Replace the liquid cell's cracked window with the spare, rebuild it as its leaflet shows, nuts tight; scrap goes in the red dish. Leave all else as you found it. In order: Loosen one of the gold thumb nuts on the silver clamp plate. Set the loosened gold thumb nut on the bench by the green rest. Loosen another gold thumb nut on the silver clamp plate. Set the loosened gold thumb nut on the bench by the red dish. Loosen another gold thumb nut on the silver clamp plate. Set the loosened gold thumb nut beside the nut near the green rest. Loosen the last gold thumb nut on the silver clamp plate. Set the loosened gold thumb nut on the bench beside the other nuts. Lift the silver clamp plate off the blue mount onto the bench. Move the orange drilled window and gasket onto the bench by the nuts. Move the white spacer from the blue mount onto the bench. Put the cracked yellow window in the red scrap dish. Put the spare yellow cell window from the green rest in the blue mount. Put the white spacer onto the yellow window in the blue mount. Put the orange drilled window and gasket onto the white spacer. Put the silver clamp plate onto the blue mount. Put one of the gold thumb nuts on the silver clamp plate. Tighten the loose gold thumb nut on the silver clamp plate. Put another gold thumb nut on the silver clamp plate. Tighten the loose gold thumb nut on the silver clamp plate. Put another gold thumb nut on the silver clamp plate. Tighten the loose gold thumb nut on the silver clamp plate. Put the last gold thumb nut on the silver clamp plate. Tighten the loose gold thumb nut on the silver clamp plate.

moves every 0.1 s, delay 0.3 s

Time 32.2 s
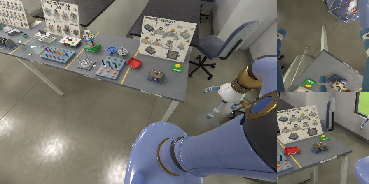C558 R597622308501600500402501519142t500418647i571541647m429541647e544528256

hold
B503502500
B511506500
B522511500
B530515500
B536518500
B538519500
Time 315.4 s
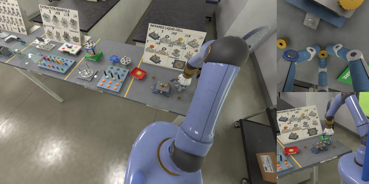C558 R580671365500600500540500592014t500486646i513507646m487507646e561551311

R500491500
R500481500
R500466500
R498455500500497500500
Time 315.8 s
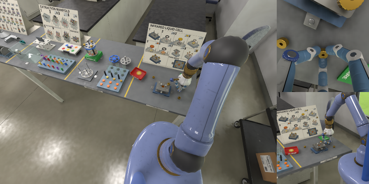C558 R580670365500600500540500592013t500487646i513507646m487507646e561550311

R486461499500480500500
R473474497500462500500
R467488497499453500500
R464496497499450500500
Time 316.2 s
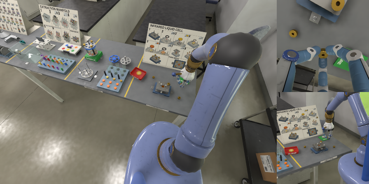C558 R579654365500600501535499594013t500487646i513507646m487508646e558544304

R464500496500448501500
R463500496500448501500
R464499496500448501500
R464500497500448501500
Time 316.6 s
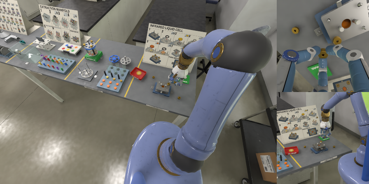C558 R564650364501600500464500593013t500487646i513507646m487508646e556540299

R464501496500448500500
R465503496500451500500
R475509497500465501500
R487515499500481501500
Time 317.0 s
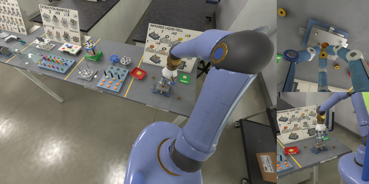C558 R548650362500600500408500538013t500487646i513507646m487508646e555539297

R495511499500492501500
hold
hold
Rt500509496i487494494m514491492
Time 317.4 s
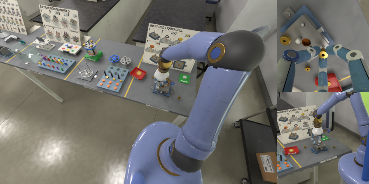C558 R538655362500600500400500493013t500487646i513507646m487508646e554541300

hold
R501501500
R502502500
R502503500
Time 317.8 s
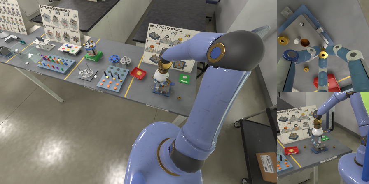C558 R538655361500600500400500493013t500486646i512508646m487507646e554541300

R501504500
R500505500
R500505500
R501504500
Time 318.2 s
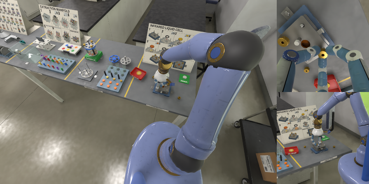C558 R539656361500600500400500493013t500486646i512508646m487507646e555542301

R501503499t500508497i491494495m513494493
Rt500506497i493495496m511495494
Rt500507497i491494495m512494493
R501500500t500508496i490494494m514492492
